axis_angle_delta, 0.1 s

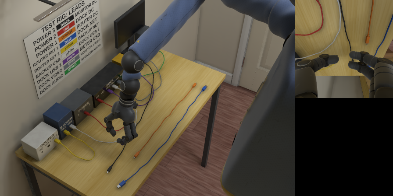R 690 -45 78, 7 31 -95, -99 16 -2, 26, tips 0 -25 159, 15 23 160, -15 23 160. Base. Camera -13 810 1370, 39 -61 -69, -84 -55 0

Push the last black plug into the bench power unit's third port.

position: -1.8 4.8 -0.7; rotation: -0.25 0.09 0.96 7.3; gripper: 2.5; thumb: 0.0 0.0 0.0; index: 0.0 0.0 0.0; middle: 0.0 0.0 0.0
base: 0.0 0.0 0.0
